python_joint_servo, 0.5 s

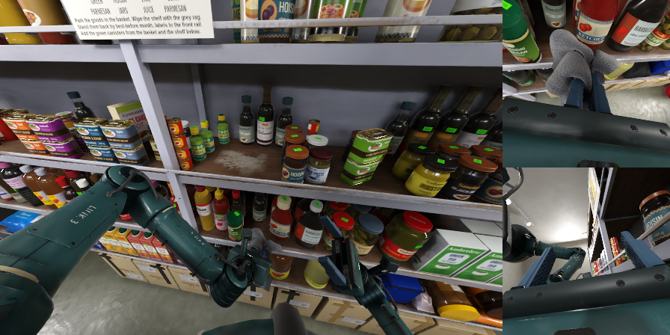R joints -1 25 -23 94 -12 75 -120, 364 -115 1083, 12 65 75, 98 -18 -1, 100. L joints 77 23 -128 121 3 -74 -66, 400 37 907, 71 -24 -66, -30 -95 1, 10. Torso joints 494. Base. Head 10 35. Camera 116 15 1440, 81 14 -57, 17 -98 0
right.servo_j([-0.023, 0.444, -0.398, 1.632, -0.215, 1.306, -2.089])
right.gripper.move(0.100)
left.servo_j([1.351, 0.397, -2.229, 2.115, 0.058, -1.298, -1.146])
left.gripper.move(0.010)
torso.move(0.494)
base.move(0.000, 0.000, 0.000)
head.move(0.175, 0.611)

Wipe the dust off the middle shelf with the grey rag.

left.servo_j([1.364, 0.402, -2.237, 2.171, 0.039, -1.323, -1.160])
left.gripper.move(0.006)
